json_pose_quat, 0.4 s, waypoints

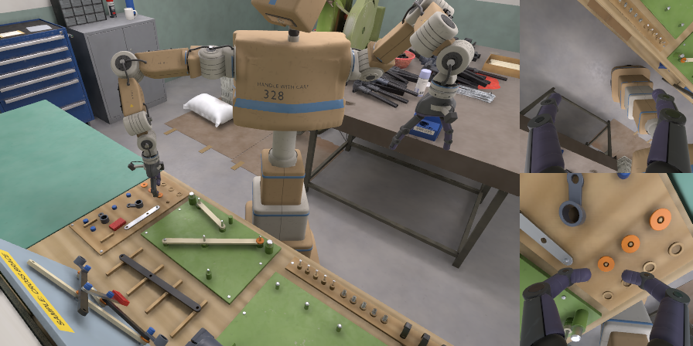R 173 -515 37, 1 0 -100, -100 -10 -1, 39, tips 0 -28 130, 0 27 131. L 446 308 434, 0 0 -100, 0 -100 0, 126, tips 0 75 146, 0 -74 147. Base. Camera 1171 -162 900, -79 4 -61, 3 100 3
{"right": {"position": [0.173, -0.515, 0.037], "rotation": [0.004, -0.740, 0.672, 0.000], "gripper": 0.039, "thumb": [0.000, -0.028, 0.130], "index": [0.000, 0.027, 0.131]}, "left": {"position": [0.446, 0.308, 0.434], "rotation": [0.000, -1.000, 0.000, 0.001], "gripper": 0.126, "thumb": [0.000, 0.075, 0.146], "index": [0.000, -0.074, 0.147]}, "base": [0.000, 0.000, 0.000]}

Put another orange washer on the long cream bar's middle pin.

{"right": {"position": [0.172, -0.513, 0.008], "rotation": [-0.001, -0.740, 0.673, -0.001], "thumb": [0.000, -0.029, 0.130], "index": [0.000, 0.027, 0.130]}}
